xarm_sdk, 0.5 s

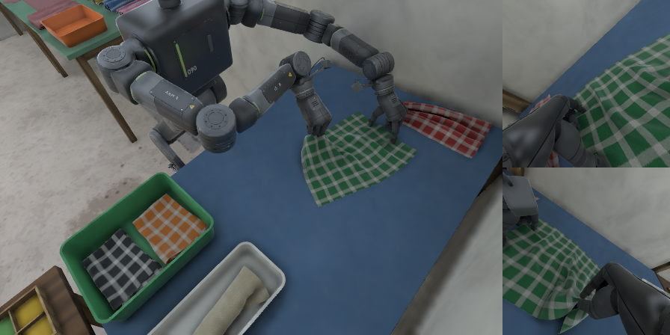R 462 109 84, 0 0 -100, 96 -29 0, 0, tips 14 35 125, 17 50 125, 7 45 64, -10 42 58, -22 41 52. L 604 297 14, -1 -5 -100, -96 29 -1, 61, tips 15 7 123, 16 -95 126, 6 -44 74, -10 -40 66, -22 -39 60. Base. Camera 778 -454 740, -48 39 -79, 74 66 -12
right.set_servo_cartesian([461.9, 108.5, 84.2, 180.0, 0.1, 73.1])
right.set_gripper_position(0)
right.move_thumb(14.4, 35.0, 125.2)
right.move_index(16.8, 50.1, 125.2)
right.move_middle(6.5, 45.0, 64.4)
right.move_ring(-9.8, 42.0, 57.5)
right.move_little(-21.7, 41.0, 52.2)
left.set_servo_cartesian([603.5, 297.0, 13.9, -179.4, -3.1, -107.2])
left.set_gripper_position(538)
left.move_thumb(15.4, 6.5, 123.4)
left.move_index(15.9, -94.8, 126.5)
left.move_middle(6.3, -43.6, 74.1)
left.move_ring(-9.9, -40.0, 65.6)
left.move_little(-21.6, -39.0, 59.8)
base.move(0.0, 0.0, 0.0)

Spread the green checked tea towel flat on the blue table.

right.set_servo_cartesian([469.0, 120.2, 54.5, 180.1, 0.3, 82.8])
right.move_thumb(15.5, 45.7, 122.3)
right.move_index(17.9, 40.4, 121.9)
right.move_middle(6.6, 45.1, 64.4)
right.move_ring(-9.9, 42.1, 57.3)
right.move_little(-20.9, 40.7, 52.6)
left.set_servo_cartesian([602.2, 297.4, 10.2, -180.0, -3.1, -107.2])
left.set_gripper_position(548)
left.move_thumb(15.2, 9.5, 123.4)
left.move_index(15.6, -91.7, 126.8)
left.move_middle(6.3, -44.0, 73.4)
left.move_ring(-9.9, -39.9, 65.7)
left.move_little(-21.3, -39.0, 59.9)
base.move(0.0, -0.1, 0.0)
